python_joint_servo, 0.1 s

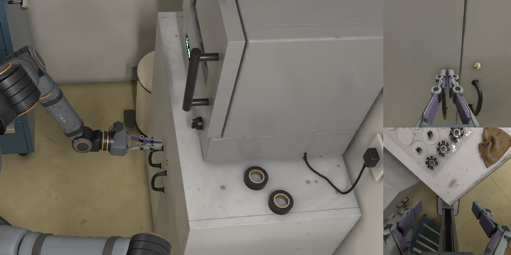R joints 105 -23 11 7 -115 25, 605 31 1133, 0 0 -100, 0 -100 0, 106. L joints -48 34 76 -104 -57 -16, 225 587 657, 76 64 -9, 64 -76 0, 4. Torso joints 630. Camera 802 -267 2231, -28 51 -82, 79 60 11
right.servo_j([1.839, -0.408, 0.189, 0.116, -2.004, 0.444])
right.gripper.move(0.106)
left.servo_j([-0.829, 0.585, 1.332, -1.813, -0.996, -0.277])
left.gripper.move(0.004)
torso.move(0.630)

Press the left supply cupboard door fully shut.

right.servo_j([1.840, -0.407, 0.189, 0.116, -2.006, 0.443])
left.servo_j([-0.930, 0.517, 1.402, -1.868, -1.062, -0.279])
left.gripper.move(0.039)
